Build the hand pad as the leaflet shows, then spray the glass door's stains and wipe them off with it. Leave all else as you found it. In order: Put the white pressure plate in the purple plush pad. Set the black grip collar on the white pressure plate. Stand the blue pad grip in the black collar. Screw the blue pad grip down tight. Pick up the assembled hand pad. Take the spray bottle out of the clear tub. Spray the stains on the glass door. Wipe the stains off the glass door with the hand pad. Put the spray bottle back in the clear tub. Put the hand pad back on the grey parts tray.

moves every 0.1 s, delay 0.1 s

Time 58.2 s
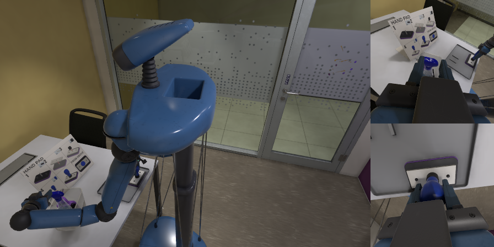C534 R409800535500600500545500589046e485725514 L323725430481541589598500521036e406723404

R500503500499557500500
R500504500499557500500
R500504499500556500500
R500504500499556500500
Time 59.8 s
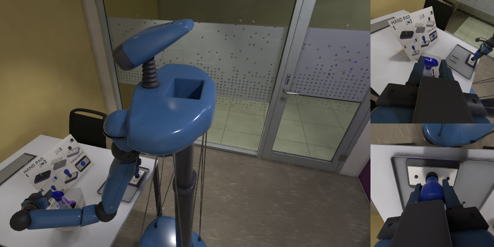C534 R409800535500600500492500400046e485726514 L323725430481541589598500521036e406723404

R500501500500499500500
R500501500500492500500
R500500500500481500500
R501499500500464500500
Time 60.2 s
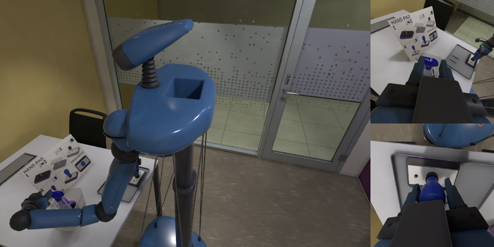C534 R409800535500600500502500400056e485726514 L323725430481541589598500521036e406723404

R501499500500450500500
R500499500500444501500
R500499500500442501500
R500500500500441500500
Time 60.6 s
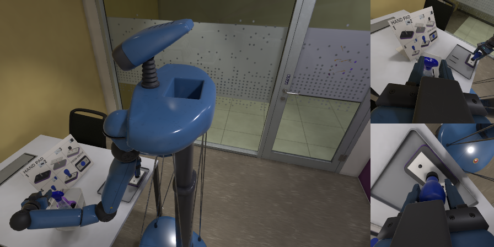C534 R409800534500600500577500436056e485725514 L323725430481541589598500521036e406723404

R500500500500442500500
R500500500500442500500
R500500500500442500500
R500500500500442500500
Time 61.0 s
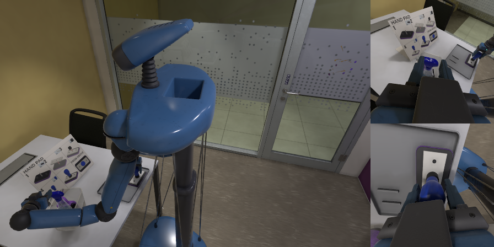C534 R409800534500600500600500509056e485725514 L323725430481541589598500521036e406723404

R500500500500442500500
R500500500500442500500
R500500500500442500500
R500500500500442500500
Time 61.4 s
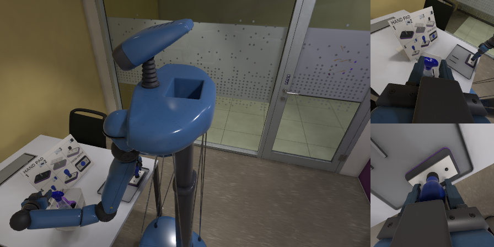C534 R409800534500600500557500582056e485725514 L323725430481541589598500521036e406723404

R500500500500442500500
R500500500500442500500
R500500500500442500500
R500499500500441500500
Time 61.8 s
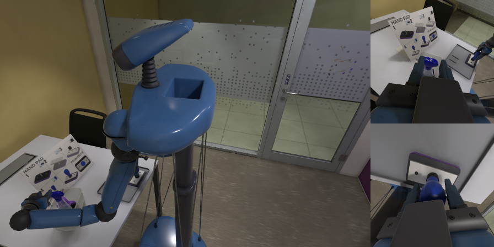C534 R409800534500600500462500592056e485726514 L323725430481541589598500521036e406723404

R501499500500441500500
R501500500500442501500
R500500500500442501500
R500500500501442500500
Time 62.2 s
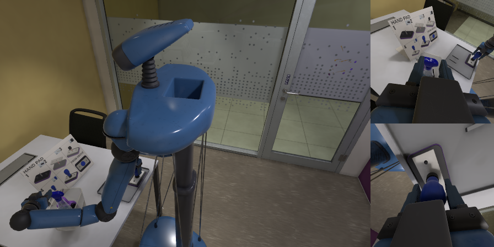C534 R409800534500600499408500539056e485725514 L323725430481541589598500521036e406723404

R500500500501442500500
R500500500500442500500
R500500500500442500500
R500500500500442500500
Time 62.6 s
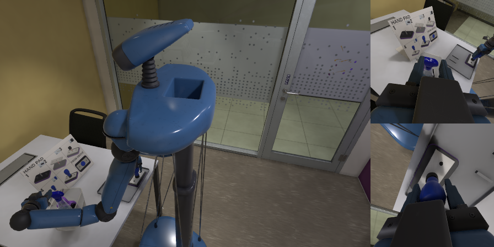C534 R409800534500600500412500453056e485725514 L323725430481541589598500521036e406723404

R500500500500446500500
R500499500500466500500
hold
hold
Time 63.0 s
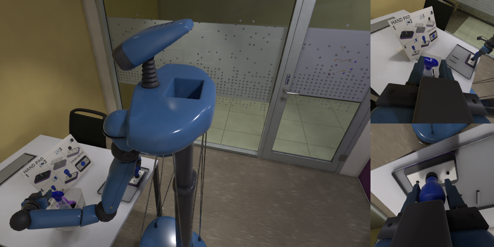C534 R409800534500600500457500410056e485725514 L323725430481541589598500521036e406723404

R500500501500500500500
hold
R500500500
R500500499500500500480
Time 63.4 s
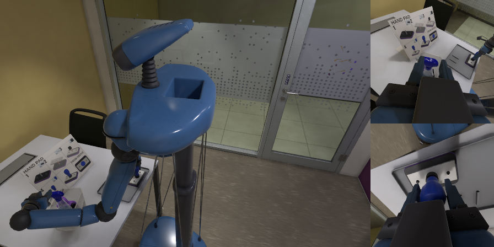C534 R409800535500600500457500410056e485725514 L323725430481541589598500521036e406723404

hold
hold
hold
hold
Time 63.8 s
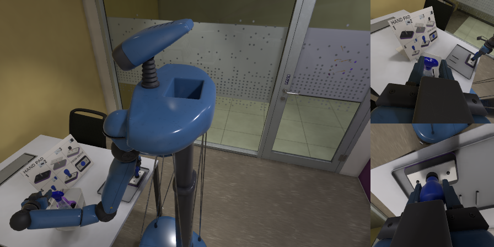C534 R409800534500600500457500410046e485725514 L323725430481541589598500521036e406723404

hold
R500500501500502500500
R500502501500511500500
R500503500500523500500
R501504500500539500500
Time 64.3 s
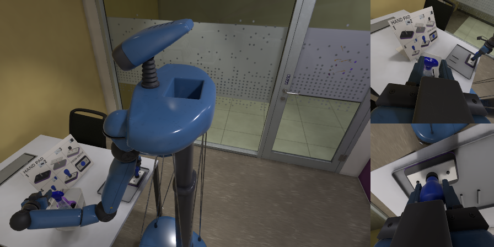C534 R409800534500600500447500416046e485725514 L323725430481541589598500521036e406723404

R501504500500552500500
R501504500500557500500
R501504500500558500500
R501504500500558500500
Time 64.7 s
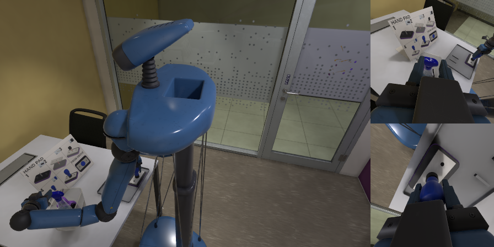C534 R409800534500600500403500476046e485726514 L323725430481541589598500521036e406723404

R501504500500558500500
R501504500500558500500
R501504500500558500500
R501504500500559500500
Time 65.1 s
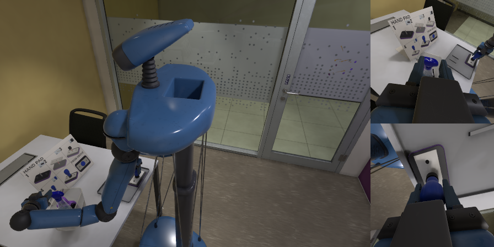C534 R409800534500600500420500559046e485726514 L323725430481541589598500521036e406723404

R501504500500559500500
R501504500500558500500
R501504500500558500500
R501504500500558500500
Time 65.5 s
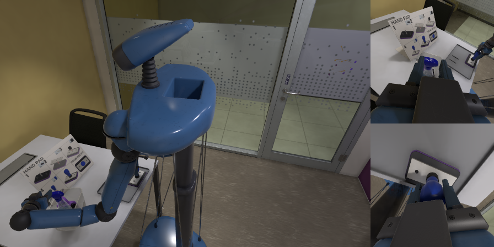C534 R409800534500600500494500600046e485726514 L323725430481541589598500521036e406723404

R501504500500558500500
R501504500500558500500
R501504500500559500500
R501504500500559500500
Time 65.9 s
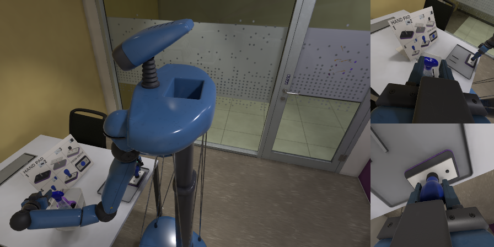C534 R409800535500600500573500568046e485726514 L323725430481541589598500521036e406723404

R501504500500558500500
R501504500500558500500
R501504500500558500500
R501504500500558500500
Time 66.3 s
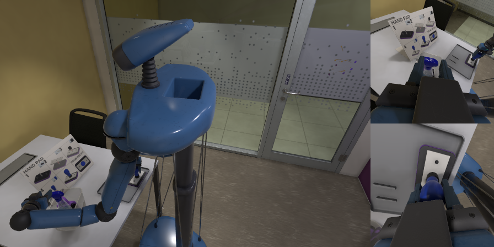C534 R409800535500600500600500498046e485726514 L323725430481541589598500521036e406723404

R501504500500558500500
R501504500500559500500
R501504500500559500500
R501504500500558500500
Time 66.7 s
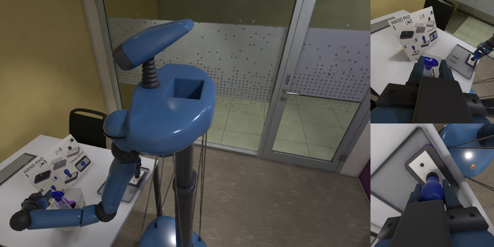C534 R409800535500600500563500422046e485726514 L323725430481541589598500521036e406723404

R501504500500554500500
R501504500500534500500
R501504500500512500500
hold
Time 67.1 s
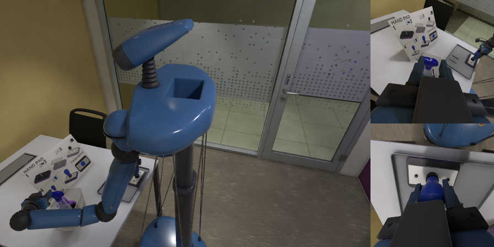C534 R409800535500600500496500400046e485726514 L323725430481541589598500521036e406723404

hold
R501503500500501500510
R501502500500499500500
R500501500500492500500
R500500500500482500500
